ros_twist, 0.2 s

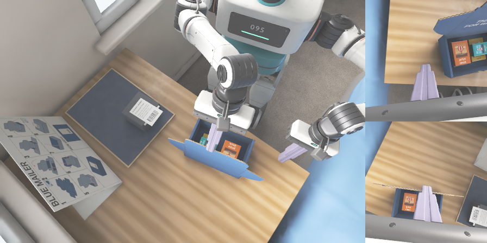R 602 14 309, 34 0 -94, 1 -100 0, 0. L 501 239 162, 24 -17 -95, -3 -98 17, 0. Base. Camera 778 40 932, -31 -19 -93, -42 91 -5

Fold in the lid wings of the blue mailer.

right_twist: {linear: {x: 0.006, y: -0.003, z: -0.029}, angular: {x: 0.00, y: 0.00, z: 0.00}}
right_gripper: {position: 0.000}
left_twist: {linear: {x: 0.000, y: 0.000, z: 0.000}, angular: {x: 0.00, y: 0.00, z: 0.00}}
left_gripper: {position: 0.000}
cmd_vel: {linear: {x: 0.000, y: 0.000}, angular: {z: 0.00}}
